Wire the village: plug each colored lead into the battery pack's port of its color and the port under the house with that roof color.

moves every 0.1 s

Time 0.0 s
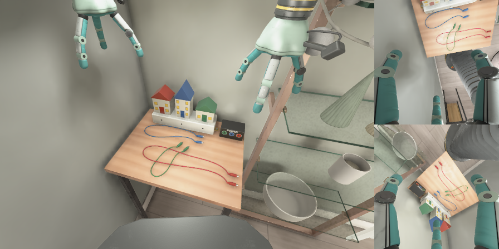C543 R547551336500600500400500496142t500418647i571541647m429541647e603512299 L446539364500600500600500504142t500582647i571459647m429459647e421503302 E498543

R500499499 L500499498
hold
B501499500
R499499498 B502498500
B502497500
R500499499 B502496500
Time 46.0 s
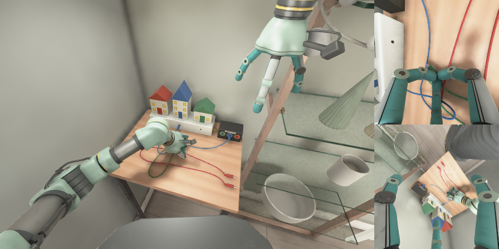C543 R547551336501600500400501496142t500418647i571541647m429541647e603512299 L495644365534586538536526410005t500511632i508495630m491494632e419606300 E498543

L499484499t500497498i499501500m504503497
hold
hold
hold
hold
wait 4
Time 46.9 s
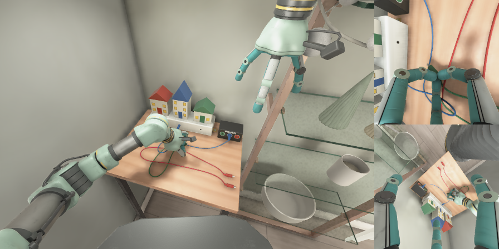C543 R547551336501600500400501496142t500418647i571541647m429541647e603512299 L494642365534586538536526410004t500511632i507496630m491494632e418604302 E498543

L508492498502497500500t500495497i497502498m507505495
L519487497505494500500t500494496i496503497m508505494
L536487499508489501500
L549492501509486503500t500494496m508506494
L557497506508483505500i497502499
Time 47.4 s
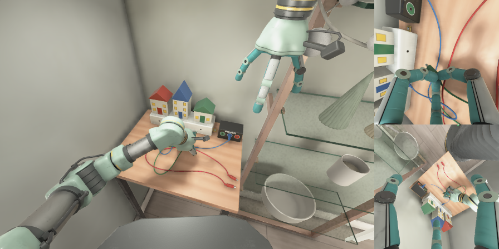C543 R547551336500600500400500496142t500418647i571541647m429541647e603512299 L507638366527583549546534418002t500510632i506497628m492494632e428605304 E498543

L560499509508482507500
L560500510507481506500i496502498
L560502507506482505500t500492495i495503497m509507492
L558504506505484502500i494503496m511508491
L554507507505487501500t500491494i493504496e570482494
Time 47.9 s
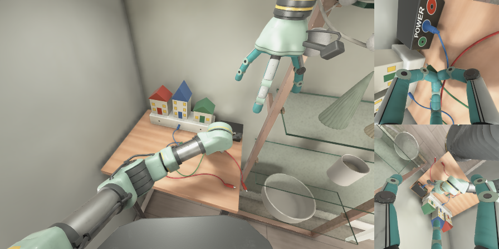C543 R547551336501600500400501496142t500418647i571541647m429541647e603512299 L532640370506579561563544436001t500510632i505497629m492494633e462604305 E498543

L540508510504491500500
L525507512
L511504510
hold
Lt500493496i497502498m508507493
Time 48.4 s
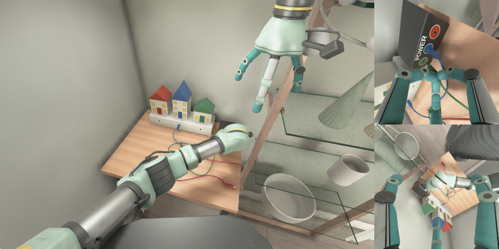C543 R546551336501600500400501496142t500418647i571541647m429541647e602512299 L541643375503578563566546441001t500510632i505497629m492494633e478598303 E498543

hold
hold
Lm509507493
hold
hold
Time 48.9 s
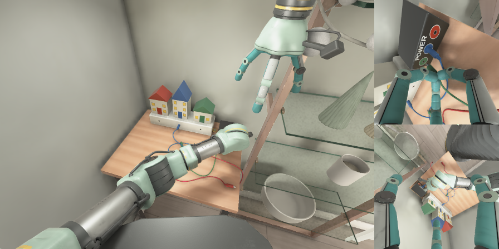C543 R546551336501600500400501496142t500418647i571541647m429541647e602512299 L541642375503578563566546441001t500509633i505497630m492493633e477598303 E498543

hold
hold
hold
hold
hold
